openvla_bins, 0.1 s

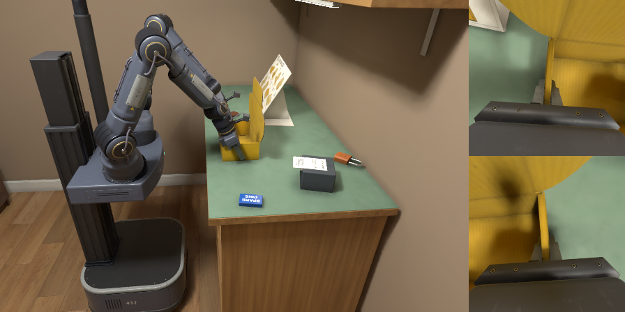R 29 -1 1220, 43 76 49, 11 50 -86, 9. L 1 -119 1404, 45 74 49, 12 50 -86, 9. Base. Camera 626, 2 -87 -50

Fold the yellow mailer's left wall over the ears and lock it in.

128 128 128 128 128 128 17 128 131 130 128 128 128 15 128 128 128
